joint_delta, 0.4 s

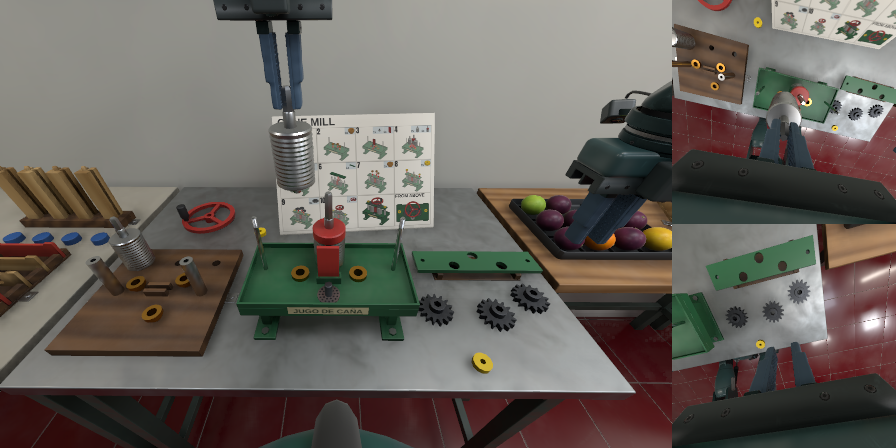R joints 108 70 -83 110 -75 111 -136, 384 -336 211, 0 0 -100, -1 -100 0, 21. L joints 130 14 -96 65 125 -109 57, 458 60 361, -1 0 -100, 1 -100 0, 12. Torso joints 292. Base. Head 0 38. Camera 116 0 433, 79 0 -61, 0 -100 0

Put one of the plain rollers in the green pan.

R500500500501500500501500 L495385512457521532562488 B500500500 E500500
